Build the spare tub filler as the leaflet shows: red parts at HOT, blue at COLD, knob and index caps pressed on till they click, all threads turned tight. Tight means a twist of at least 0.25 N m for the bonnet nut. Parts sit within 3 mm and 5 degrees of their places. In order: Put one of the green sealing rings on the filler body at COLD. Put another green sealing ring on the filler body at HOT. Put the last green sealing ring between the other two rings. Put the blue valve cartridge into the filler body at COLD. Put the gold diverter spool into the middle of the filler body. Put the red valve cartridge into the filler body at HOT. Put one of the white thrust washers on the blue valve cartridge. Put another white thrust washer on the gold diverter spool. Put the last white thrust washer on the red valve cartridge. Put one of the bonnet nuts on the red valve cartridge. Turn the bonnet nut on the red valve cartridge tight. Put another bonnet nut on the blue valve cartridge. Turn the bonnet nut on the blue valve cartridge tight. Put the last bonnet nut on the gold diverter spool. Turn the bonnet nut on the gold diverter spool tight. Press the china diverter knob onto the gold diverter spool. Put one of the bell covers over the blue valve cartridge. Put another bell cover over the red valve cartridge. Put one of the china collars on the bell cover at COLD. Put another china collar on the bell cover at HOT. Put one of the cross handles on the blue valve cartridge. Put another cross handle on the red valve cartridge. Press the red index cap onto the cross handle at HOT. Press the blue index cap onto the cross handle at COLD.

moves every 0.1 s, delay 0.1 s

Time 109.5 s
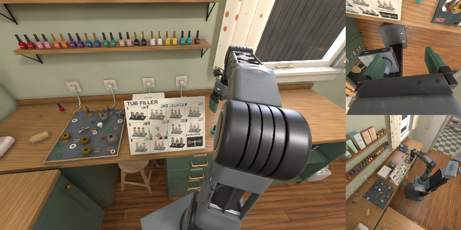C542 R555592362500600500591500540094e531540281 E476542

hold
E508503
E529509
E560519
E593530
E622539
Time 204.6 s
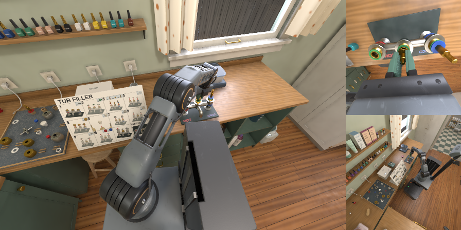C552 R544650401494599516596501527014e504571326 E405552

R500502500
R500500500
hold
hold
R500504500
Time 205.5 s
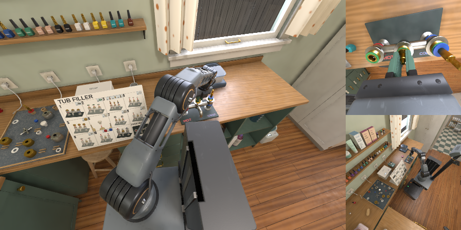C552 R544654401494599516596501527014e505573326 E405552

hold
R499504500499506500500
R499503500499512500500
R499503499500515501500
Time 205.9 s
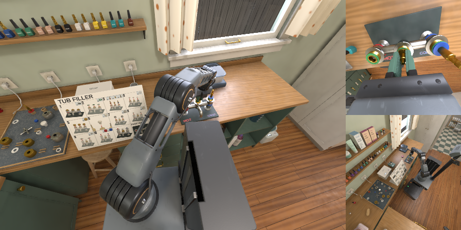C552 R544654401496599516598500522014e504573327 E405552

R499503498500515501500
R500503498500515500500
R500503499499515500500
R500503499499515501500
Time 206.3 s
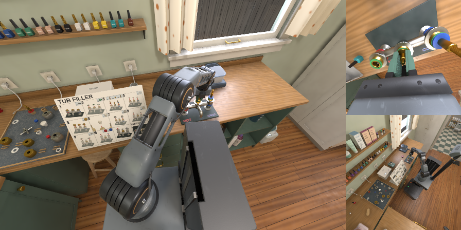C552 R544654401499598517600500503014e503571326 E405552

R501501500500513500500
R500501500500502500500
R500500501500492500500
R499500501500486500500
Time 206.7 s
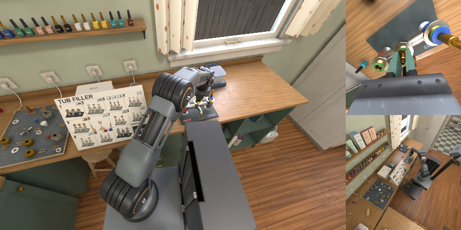C552 R544655401501599517600501490014e503571326 E405552

R499501501500485500500
R499500500500485500500
R499500499500485500500
R500500499500486500500
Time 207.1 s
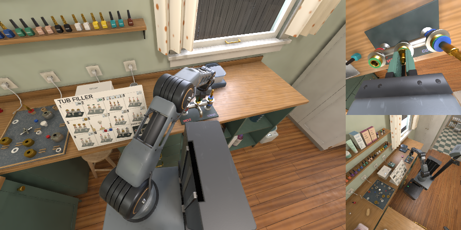C552 R544655401497599517599501512014e504572326 E405552

R500500500500487501500
R500500500500491500500
hold
hold
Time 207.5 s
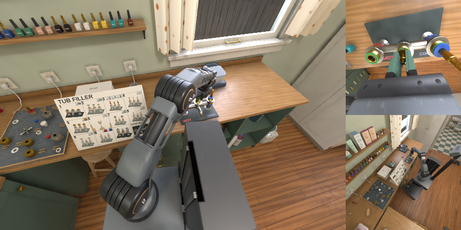C552 R544655401495599516596501528014e505573326 E405552

R500500500
hold
R500501500
hold
hold
R500501500499500500512
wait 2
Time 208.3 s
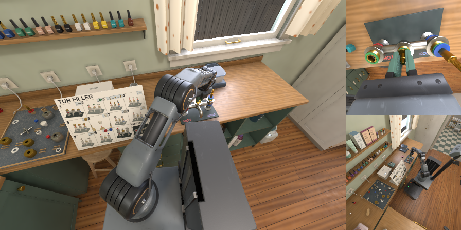C552 R544655401495599516596501528014e505573327 E405552

hold
hold
hold
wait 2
R500490500
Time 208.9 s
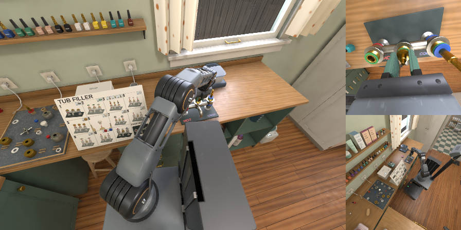C552 R544655401495599515596501528026e505573327 E405552

R498480500
R488472500
R474470500501499501500
R459469501
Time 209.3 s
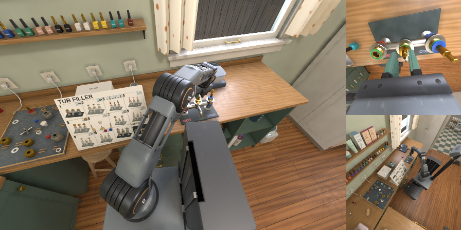C552 R542648401495599516596501528026e503570325 E405552

R448470501502499501500
R442471501502498500500
R441471500501498501500
R441470501501498501500
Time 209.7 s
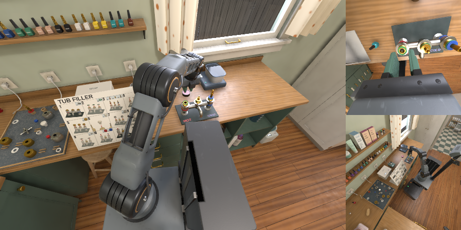C552 R522635402494598518596500530026e492558319 E405552

R442471501502498501500
R441471501
R441471500501498501500
R442471501501498501500
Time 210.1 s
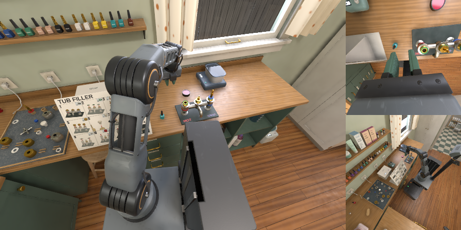C552 R497622402493598520595500532026e480550313 E405552

R444472501502498501500
R452476501
R461480501501499501500
R473486501501499501500
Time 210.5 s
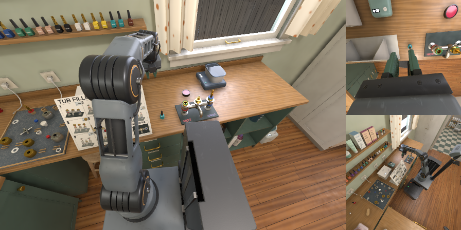C552 R473611403492597522594500534026e472546308 E405552

R483491500
R492496500
hold
R500500500
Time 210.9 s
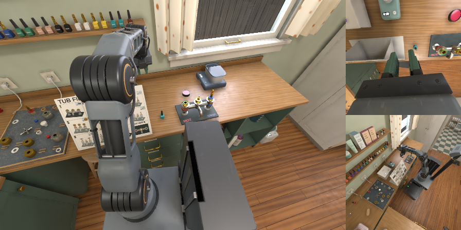C552 R465606403491597523594500535026e469545307 E405552

hold
hold
B505500500
B515500500
R498500500 B526500500
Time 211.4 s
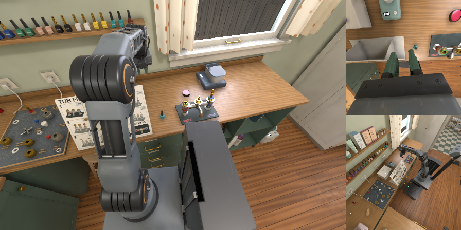C552 R465606403490597523594501535026e469545307 E405552

B536500499
B545500498
B552500498
B559500498
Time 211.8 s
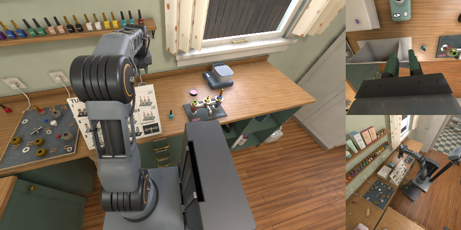C552 R465606403490597523594501535026e472545307 E405552

B564500497
B567500497
B569500497
B569500497
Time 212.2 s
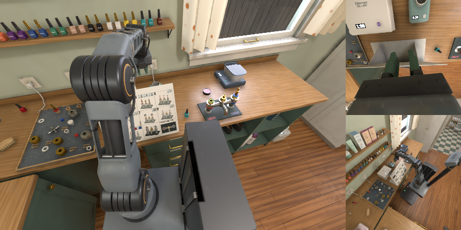C552 R465606403491597523594501535026e473545308 E405552

R499500500 B566500498
B562500498
B557500498
B550500498
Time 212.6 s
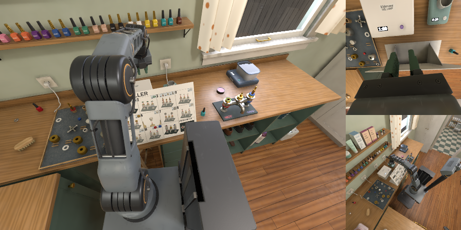C552 R465606403491597523594501535026e469545307 E405552

B541500498
B531500499
B521500500
B511500500
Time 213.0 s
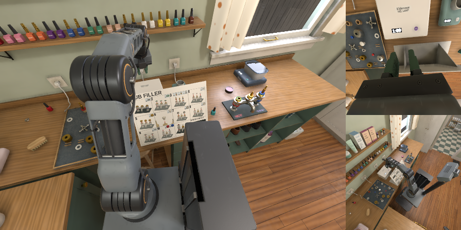C552 R465606403491597523594501535026e471545307 E405552

hold
hold
hold
hold
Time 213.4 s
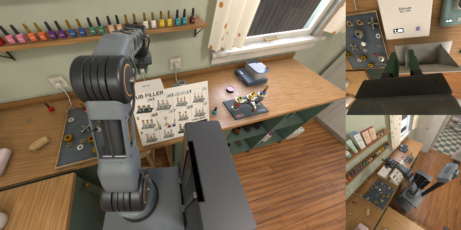C552 R465606403491597523594501535026e469545307 E405552

R491503499 B500500500
R482508499
R467514498
R456519497
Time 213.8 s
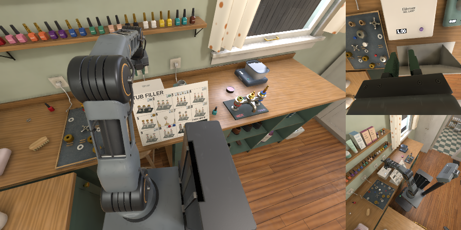C552 R460609403491597523594501535026e468545307 E405552

R448523497501499500500
R445526497
R443528497502498501500
R444528497502498501500
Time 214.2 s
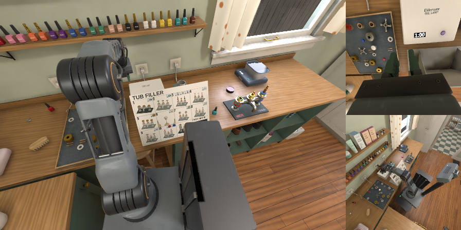C552 R437619402491597524593500536026e461547309 E405552

R444528496502498501500
R444528496502498501500
R444529496502498501500
R444528497502498501500
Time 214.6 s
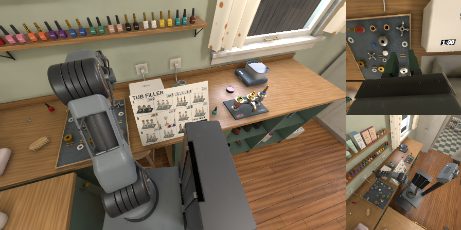C552 R413631400489596526592500539026e451552313 E405552

R443528497502498501500
R443527496502498502500
R444527496
R444527496501499501500
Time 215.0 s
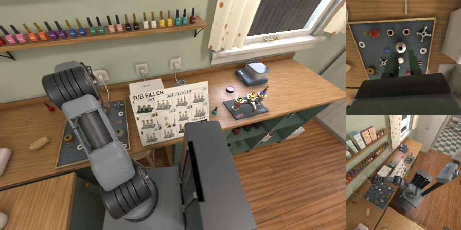C552 R389643399487595528591500541026e439561318 E405552

R444527496501499501500
R447527496502499501500
R457526497
R468524498501499501500
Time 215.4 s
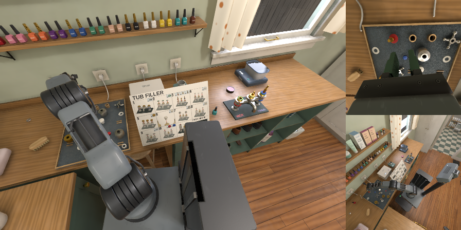C552 R369653397487595530591500542026e426575321 E405552

R481519499
R491513500
R497507500
hold
